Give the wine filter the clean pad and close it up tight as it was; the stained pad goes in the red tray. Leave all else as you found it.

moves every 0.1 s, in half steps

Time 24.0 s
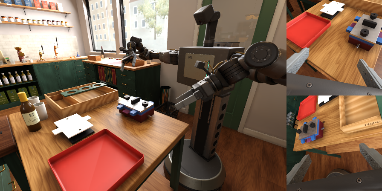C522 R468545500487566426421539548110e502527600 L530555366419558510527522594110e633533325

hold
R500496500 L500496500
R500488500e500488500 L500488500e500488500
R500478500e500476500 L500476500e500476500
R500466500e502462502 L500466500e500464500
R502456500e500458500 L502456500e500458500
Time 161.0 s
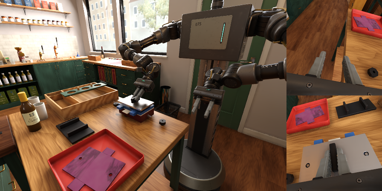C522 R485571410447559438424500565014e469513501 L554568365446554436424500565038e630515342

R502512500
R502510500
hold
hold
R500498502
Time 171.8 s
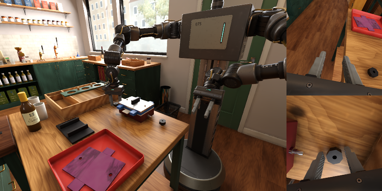C522 R454593439500600500402500519046e466487487 L554568365445554436424500565038e630514342

R500500500500500500460
R500500500500500500467
hold
hold
R500488500
R502468500500498500500
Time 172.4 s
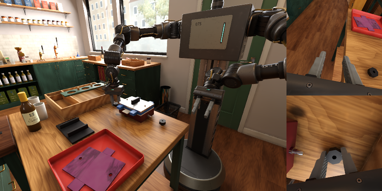C522 R454592439500600499402500519030e466486488 L554568365445554436424500565038e630514342

R510446493500480500500e496454500
R525430482500452500500
R540426473502426500500
R548432467502410502500e509454479
R550444464502402500500
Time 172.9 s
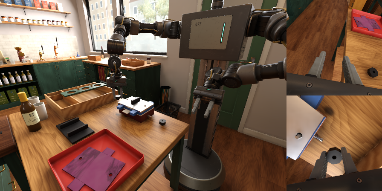C522 R460577434499600500403499476030e466474486 L554568365445554436424500565038e630514342

R550454462500400500500
R550462464500400500500
R552472464500402500500
R546488469500416500500e514492469
R532506476500438500500e510512473
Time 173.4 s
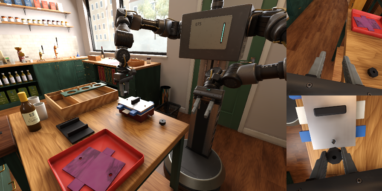C522 R472569426499600499451499413030e470466478 L554568365445554436424500565038e630514342

R519516487500462500500e505516484
R506512496500482498500
R502504500
hold
hold
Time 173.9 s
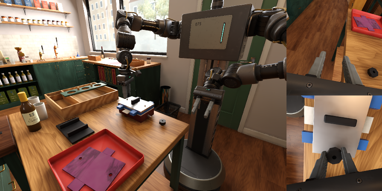C522 R474571424500600499467500406030e471468476 L554568365446554436424500565038e630514342

R502504500
R500510498
R500516500
R500514500500500502500
hold
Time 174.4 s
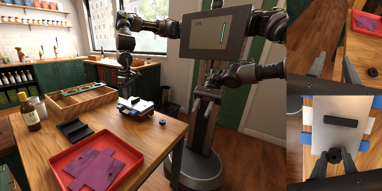C522 R474573424500600500467500406031e471470476 L554568365445554436424500565038e630514342

hold
hold
hold
R502502500500502500500
R502502500500512500500
R502502500500528500500
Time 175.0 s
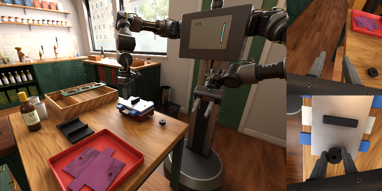C522 R474573424500600500465500406030e471470476 L554568365445554436424500565038e630514342

R502502500500564500500
R502502500500600500500
R502502500500622500500
R502502500500628500500
R502502500500628500500
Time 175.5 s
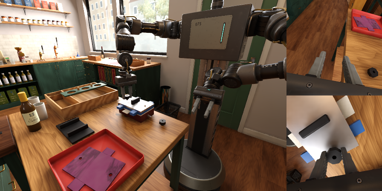C522 R474573424500600500409500458030e470475477 L554568365445554436424500565038e630514342

R502502502500630500500
R502502502500628500500
R502502502500628500500e496518504
R502502502500626500500e500508502
R502502502500626500500e500502500
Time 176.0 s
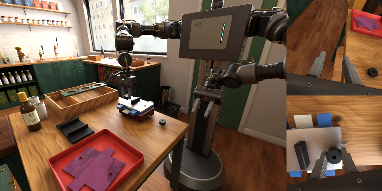C522 R474573424500600500420500560030e469480479 L554568365446554436424500565038e630515342

R502502502500628500500e500500500
R502502500498628500500e500498502
R502502500498628500500
R502502500500628500500e500502500 Le498498500
R502502500498628500500e498502502
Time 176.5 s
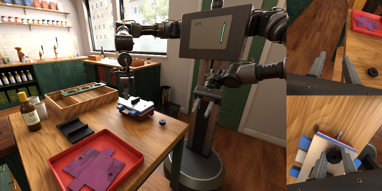C522 R474573424500600500513500599030e469480479 L554568365446554436424500565038e630514342

R502502500498628500500e500494500 Le496498500
R502502500500628500500
R502502500498628500500e498500502
R502502500498628500500 Le504502500
R502502500498626500500e500498500 Le504504500
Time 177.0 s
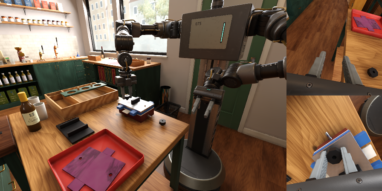C522 R474574424500600500589500546030e469480479 L554568365445554436424500565038e629513342

R502502500498628500500e498500502
R500502500498628500500e500500500 Le502500498
R500502500498628500500e498500502
R500502500500618500500 Le506510500
R500502500500580500500
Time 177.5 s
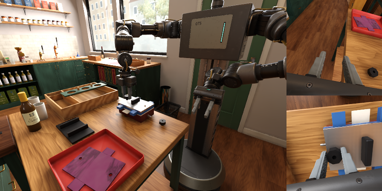C522 R474574424500600500577500436030e469480479 L554568365445554436424500565038e630513342

hold
hold
hold
R500502500500500500510
R500502500500498500500
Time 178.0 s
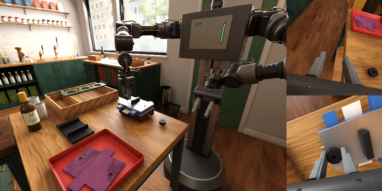C522 R474574424500600500567500425033e469481480 L554568365445554436424500565038e630514342

R500502500500488500500
R500502500500472500500
R500500500500438500500e500482494
R500498500500404502500
R500496500500382502500
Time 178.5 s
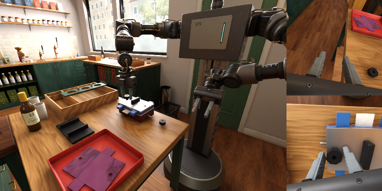C522 R474574424500600500593501464040e469479479 L554568365445554436424500565038e630514342

R500500500500376500500
R500500500500376500500e504474494
R500500500500378500500
R500498500500378500500
R500500500500378500500e505474492
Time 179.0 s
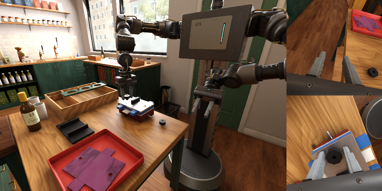C522 R474574424500600500578500563040e470474477 L554568365445554436424500565038e630515342

R500500500500376500500
R500500500500376502500e505486492
R500500500500378502500
R500500502500378500500e500504500
R500498500500376500500
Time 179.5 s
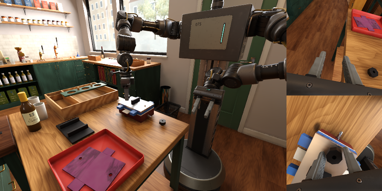C522 R474574424500600500485500599040e471470475 L554568365446554436424500565038e630515342

R500500500500378500500e498504502
R500500500500376502500
R500500500500378500500e498504502
R500498500500378500500
R500500502500378500500e500504500
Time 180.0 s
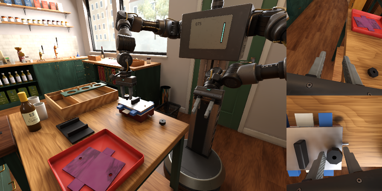C522 R474574424500600500408500538040e471470475 L554568365445554436424500565038e630514342

R500500502500376502500e500502500
R500500500500376500500e498510502
R500498500500376500500
R500500500500378500500e500502500
R500500500500378502500
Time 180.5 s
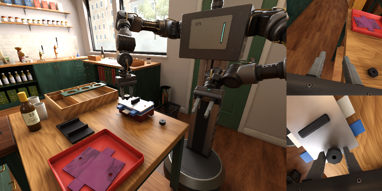C522 R474574424500600500420500440040e471470475 L554568365445554436424500565038e630514342

R500500500500376500500e500504500
R500500500500376500500
R500500500500384500500
R502498500500422502500
hold
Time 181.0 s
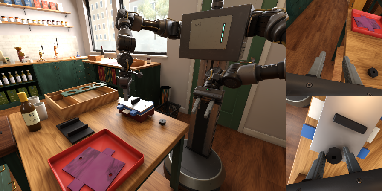C522 R474574424500600499494499400040e472468474 L554568365446554436424500565038e630515342

hold
hold
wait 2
R500500500500500500460
R500500500500502500500
R500500500500512500500
